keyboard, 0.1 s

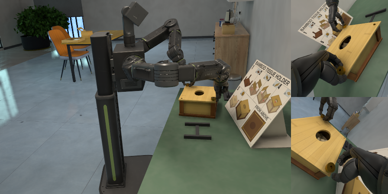R 337 483 1152, 0 100 -2, 36 2 93, 31, tips 12 18 104, 19 62 105, 6 60 105, -9 34 55, -18 33 49. L 220 482 1382, -2 100 2, -81 -3 59, 24, tips 13 -21 104, 20 -58 105, 5 -58 105, -8 -33 53, -18 -33 48. Base. Camera 592, -2 37 93, 100 6 0

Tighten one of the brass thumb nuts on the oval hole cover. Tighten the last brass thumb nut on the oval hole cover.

R> d1 q8 middle 0 -1 0 L> q9 x7 thumb 0 -1 0 index 0 1 0 middle 0 2 0
